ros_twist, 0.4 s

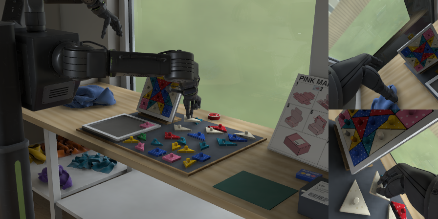R 631 -155 59, 0 0 -100, 87 50 0, 6, tips 13 27 105, 20 45 105, 5 47 106, -8 34 52, -17 32 48. L 529 209 364, 0 0 -100, -100 0 0, 81, tips 13 10 103, 18 -89 104, 3 -90 105, -11 -90 102, -24 -88 86. Base. Camera -681 -1322 624, 68 68 -29, 71 -71 0

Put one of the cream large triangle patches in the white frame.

right_twist: {linear: {x: -0.203, y: 0.028, z: 0.021}, angular: {x: 0.00, y: 0.00, z: 0.00}}
right_gripper: {position: 0.000}
right_thumb: {thumb_x: 0.001, thumb_y: 0.006, thumb_z: -0.001}
right_index: {index_x: 0.000, index_y: 0.000, index_z: 0.000}
right_middle: {middle_x: 0.000, middle_y: -0.003, middle_z: -0.002}
right_ring: {ring_x: 0.000, ring_y: 0.002, ring_z: -0.004}
right_little: {little_x: 0.000, little_y: 0.003, little_z: -0.002}
left_twist: {linear: {x: -0.001, y: -0.001, z: 0.000}, angular: {x: 0.00, y: 0.00, z: 0.00}}
left_gripper: {position: 0.081}
left_thumb: {thumb_x: 0.000, thumb_y: 0.000, thumb_z: 0.000}
left_index: {index_x: 0.000, index_y: 0.000, index_z: 0.000}
left_middle: {middle_x: 0.000, middle_y: 0.000, middle_z: 0.000}
left_ring: {ring_x: 0.000, ring_y: 0.000, ring_z: 0.000}
left_little: {little_x: 0.000, little_y: 0.000, little_z: 0.000}
cmd_vel: {linear: {x: 0.000, y: 0.000}, angular: {z: 0.000}}
